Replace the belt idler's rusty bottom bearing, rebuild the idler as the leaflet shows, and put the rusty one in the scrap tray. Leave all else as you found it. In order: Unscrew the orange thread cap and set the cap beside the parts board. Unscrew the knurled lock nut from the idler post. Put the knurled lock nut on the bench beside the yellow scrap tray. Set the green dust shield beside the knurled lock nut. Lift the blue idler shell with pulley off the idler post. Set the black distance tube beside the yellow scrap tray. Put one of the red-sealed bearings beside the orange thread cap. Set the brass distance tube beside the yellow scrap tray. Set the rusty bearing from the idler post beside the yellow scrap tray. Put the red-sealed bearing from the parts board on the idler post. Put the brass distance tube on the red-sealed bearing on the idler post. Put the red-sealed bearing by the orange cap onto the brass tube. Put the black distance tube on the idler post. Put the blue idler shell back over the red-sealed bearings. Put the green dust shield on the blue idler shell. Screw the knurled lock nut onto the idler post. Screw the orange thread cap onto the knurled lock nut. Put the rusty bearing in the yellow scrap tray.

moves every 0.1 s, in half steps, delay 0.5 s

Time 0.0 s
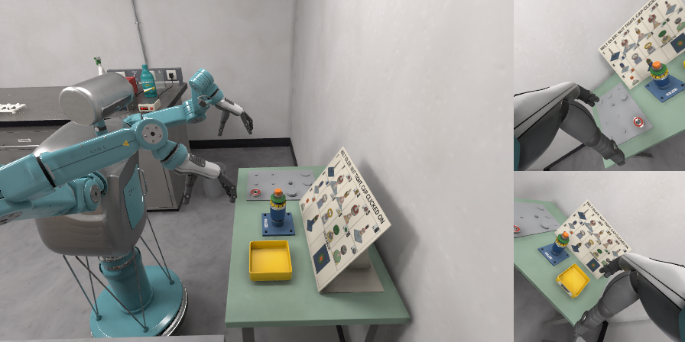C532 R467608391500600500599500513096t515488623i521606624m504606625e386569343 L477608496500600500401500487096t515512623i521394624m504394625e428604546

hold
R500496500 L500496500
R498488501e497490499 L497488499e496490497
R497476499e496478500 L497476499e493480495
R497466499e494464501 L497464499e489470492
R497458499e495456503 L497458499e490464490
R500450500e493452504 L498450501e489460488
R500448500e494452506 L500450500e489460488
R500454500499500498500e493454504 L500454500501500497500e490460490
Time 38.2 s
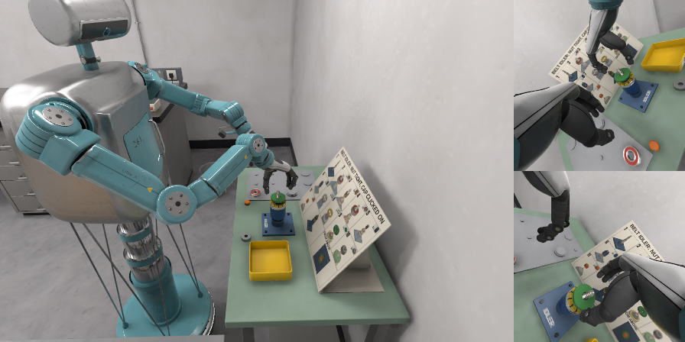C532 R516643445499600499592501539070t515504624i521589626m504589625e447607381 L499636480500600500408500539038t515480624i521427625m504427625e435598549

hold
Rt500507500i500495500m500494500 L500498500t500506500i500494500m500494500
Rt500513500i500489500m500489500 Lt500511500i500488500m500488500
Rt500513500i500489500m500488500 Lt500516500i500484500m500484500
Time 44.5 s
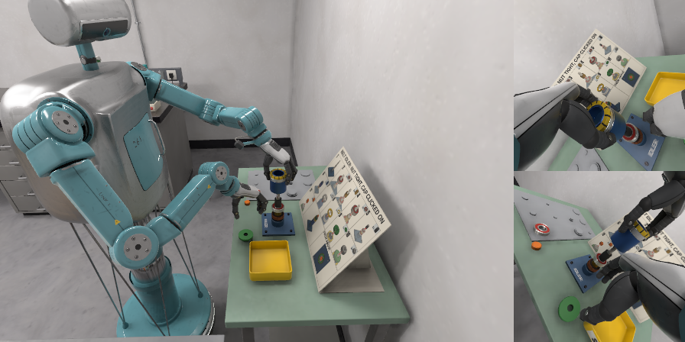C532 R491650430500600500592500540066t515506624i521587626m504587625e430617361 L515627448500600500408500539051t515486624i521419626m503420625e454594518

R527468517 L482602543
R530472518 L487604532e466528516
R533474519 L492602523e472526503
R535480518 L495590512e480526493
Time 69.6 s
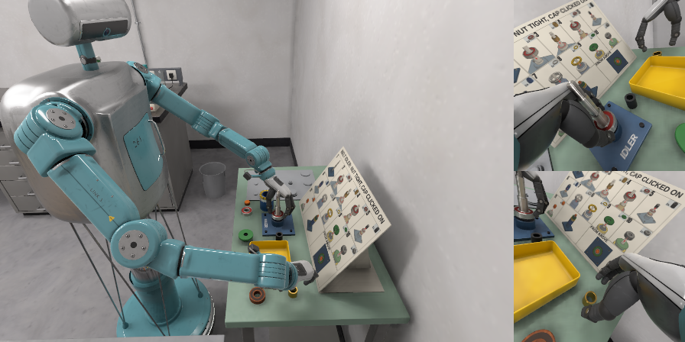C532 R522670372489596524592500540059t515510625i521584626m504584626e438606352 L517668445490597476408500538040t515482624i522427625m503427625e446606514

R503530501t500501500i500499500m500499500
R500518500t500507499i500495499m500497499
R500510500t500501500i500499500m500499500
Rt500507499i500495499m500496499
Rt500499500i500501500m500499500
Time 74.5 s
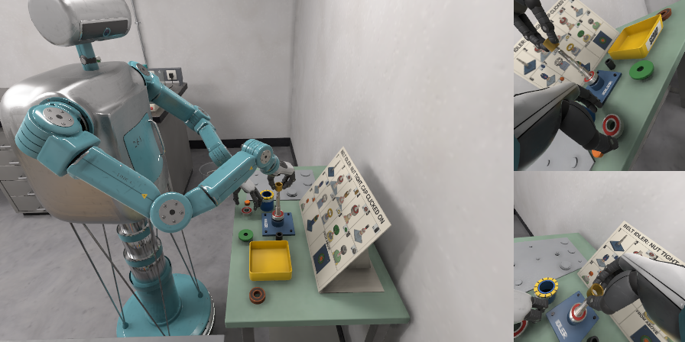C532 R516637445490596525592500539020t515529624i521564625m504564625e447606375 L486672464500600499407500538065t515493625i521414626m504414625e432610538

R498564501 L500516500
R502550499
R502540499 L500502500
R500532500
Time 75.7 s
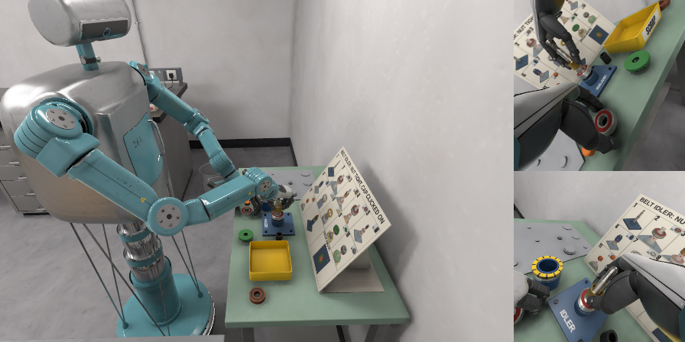C532 R516662445490596525592500540020t515529624i521564625m504563625e442612379 L486679464500600500407500538065t515493625i521414626m504414625e430613536

R500504500t500504499i500497499m500498499 Lt501492500i500507500m500508500
R500502500t500499500i500501500m500501500 Lt500489500i500511500m500512500
R500500500t500499500i500501500 Lt500489500i500511500m500512500
R500496500t500499500i500502500m500502500 Lt500490500i500511500m500505500
R500490500t500498500i500502500m500503500 Lt500501500i500506500m500505500
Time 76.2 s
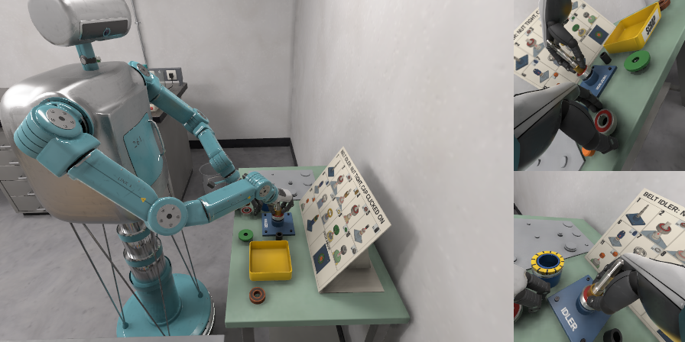C532 R516664445490596525592500539020t515529624i521564625m504563624e441612380 L486679464500600500407500538064t515493625i521414626m504414625e430613536

R500468500t500495500i500507500m500506500 Lt500498499i500503499m500501499
R500444500t500489500i500511500m500511501 L500498500t501490498i500507498m500503499
R500420500t500491500e516480480 L500484500t501481496i500509497m500504498
R500406500 L500464500t501481497i500510498
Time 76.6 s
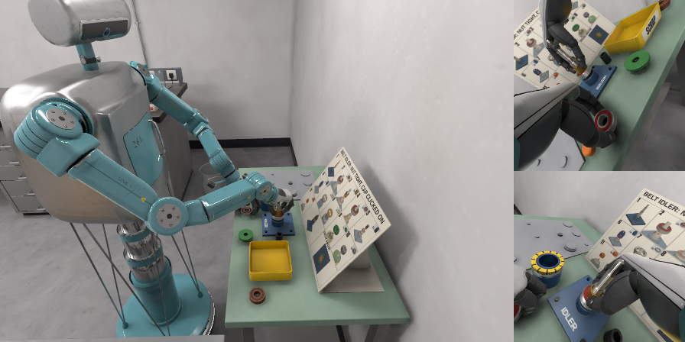C532 R516664445490596525592500539024t515527624i522566625m504565625e441612380 L486679464500600500407500538042t515483625i521425626m504426626e430613536

R501402497m500503500 L502446499t501481497i499512498m500507499
R500408496 L504434498i499513498
R501432488493500499500 L506430494
R500462479486500494500 L512430493e526474506
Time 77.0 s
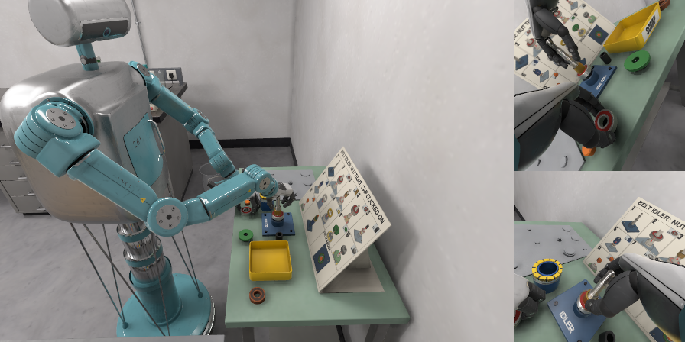C532 R516653445490596525592500539042t515518624i522576625m504575625e443610377 L486678464500600500407500538041t515483624i521426625m504427625e430612536

R499490469476500490500 L516432491e530472502
R499508460471500488500 L518432488
R500528453474500489500 L523434483
R500544450480500493500 L527438483
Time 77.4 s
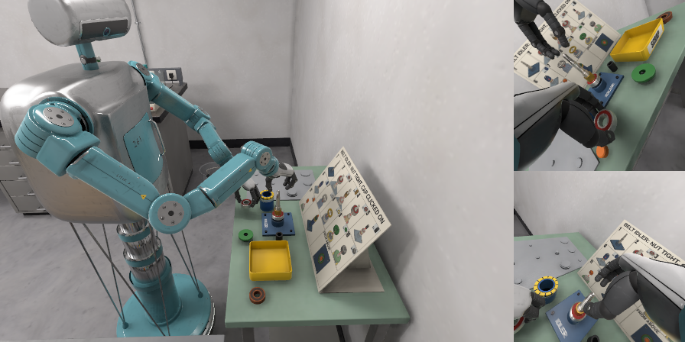C532 R516635444490597523592500539046t515516624i522578625m504577625e447605374 L487665463501600500407501538040t515482624i521426626m504427626e433609539

R501570452 L533440480
R501590456 L536442478
R500602466499500498500 L541448476
R499598480 L547458473
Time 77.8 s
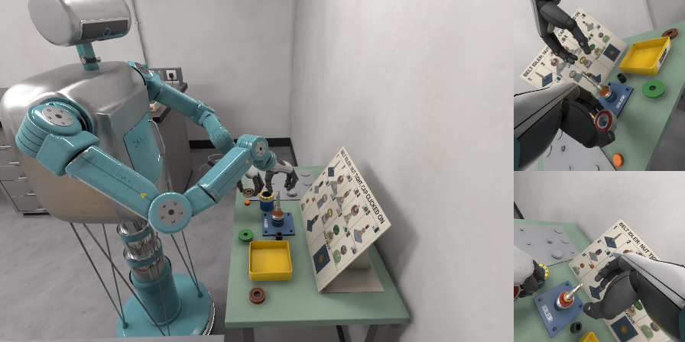C532 R516637433499600503592500539046t515516624i522578625m504578625e447604370 L492649460501600500407500538040t515482624i521427626m504428626e439603538

R499582489 L551468468
R498560496 L556478465
R500534500500500500500 L558490464e529478453
L556500465
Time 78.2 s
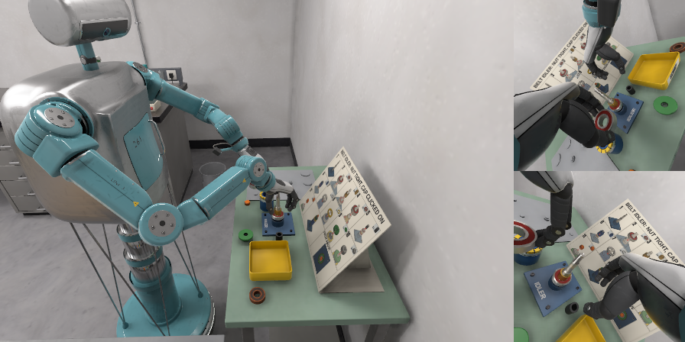C532 R517653426500600500592500539046t515516624i522578625m504578625e441609366 L498639456500600500407500538040t515482624i521427626m504428626e446598532

L541512476
R500500500 L525520484
L511514494
L502506499
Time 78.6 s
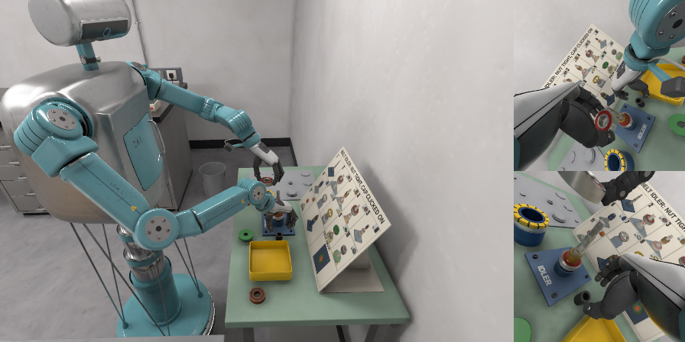C532 R516667424500600500592500539046t515516624i522578625m504578625e438613368 L510634449500600500407500538040t515482624i521427626m504428626e453594522

hold
hold
hold
R499520498 L502514499
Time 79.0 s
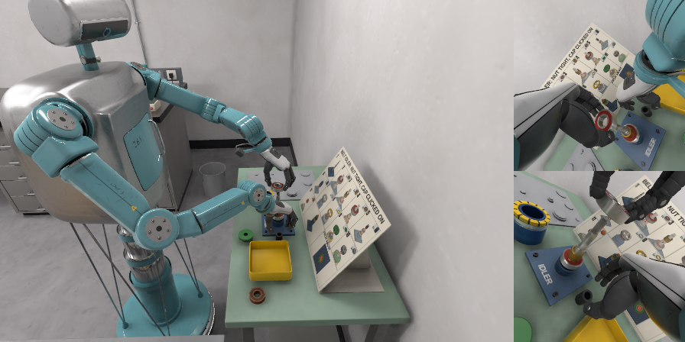C532 R516667424500600500592500539046t515516624i522578625m504578625e439613368 L516637445500600500407500538040t515482624i521427626m504428626e455593516

R499540498 L502530499
R498544501 L502550499
R499534503 L502560499
R498520501 L500560500
R499508498 L498552501
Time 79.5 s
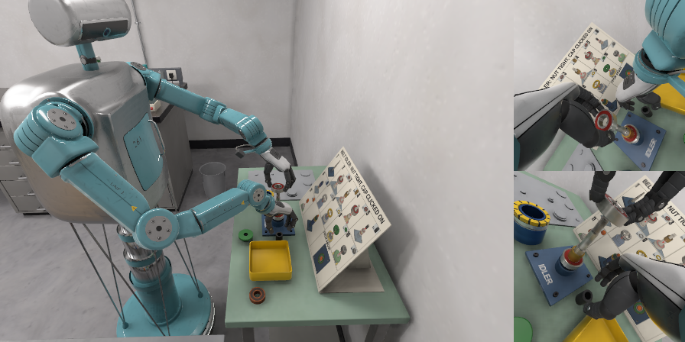C532 R517667424500600500592500539046t515516624i522578625m504578625e438613369 L516638445500600500407500538040t515482624i521427626m504428626e454594516

R500502500 L498540501
L500532500
L500526500
L500522500
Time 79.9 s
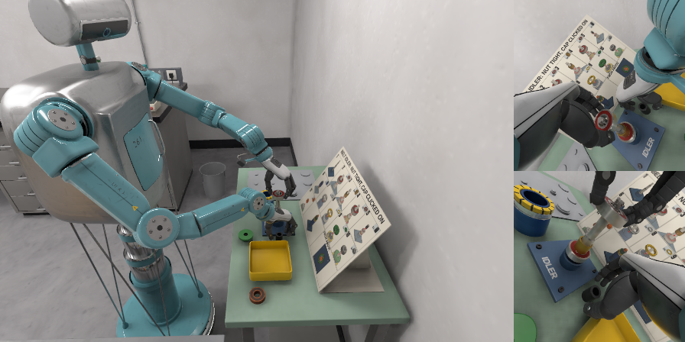C532 R516676424500600500592500539046t515516624i522578625m504578625e437614371 L517649445500600500407500538040t515482624i521427626m504428626e452598514

L500514500t502481496m500506498
L500504500
hold
L500500500
